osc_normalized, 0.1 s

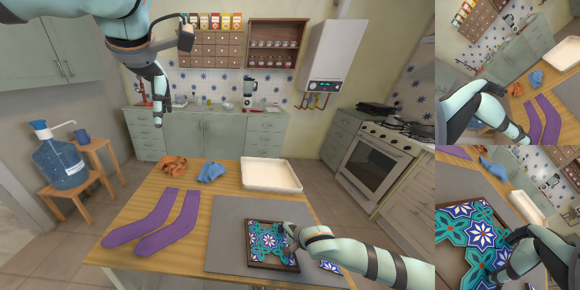R 416 -309 44, 1 0 -100, 99 -15 1, 64, tips 12 0 105, 18 76 105, 3 78 105. L 463 68 527, 0 0 -100, -100 0 0, 81, tips 13 10 103, 18 -89 104, 3 -90 105. Base. Camera 148 -4 622, 87 -13 -48, -13 -99 2

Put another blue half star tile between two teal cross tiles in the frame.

[-0.002, -0.001, 0.006, 0.000, 0.000, 0.000, -0.49, 0.000, 0.000, 0.000, 0.000, -0.019, 0.000, 0.000, -0.012, 0.000, 0.000, 0.000, 0.000, 0.000, 0.000, 0.000, -1.00, 0.000, 0.000, 0.000, 0.000, 0.000, 0.000, 0.000, 0.000, 0.000, 0.000, 0.000, 0.000]
